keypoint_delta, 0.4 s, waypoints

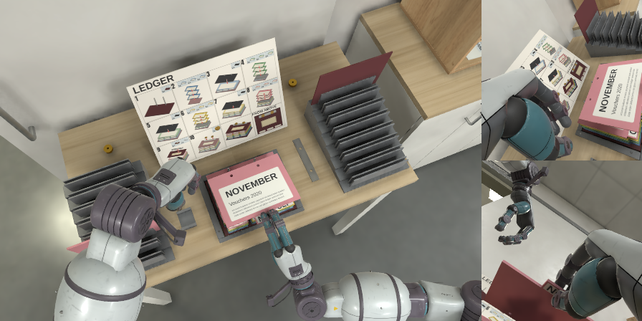R 66 979 234, -38 -1 92, -5 -100 -3, 0, tips 23 48 153, 30 68 153, 6 67 153. L -138 856 262, 0 100 1, -38 0 -93, 13, tips 22 -41 153, 34 -75 154, 9 -74 154. Base. Camera 1114, -1 93 38, 100 1 0

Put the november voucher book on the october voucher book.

R489506529498500500498500500t504531486i499483492m500487493 L500500500502500504498500496t500500500i500501500m500500500 B500500500
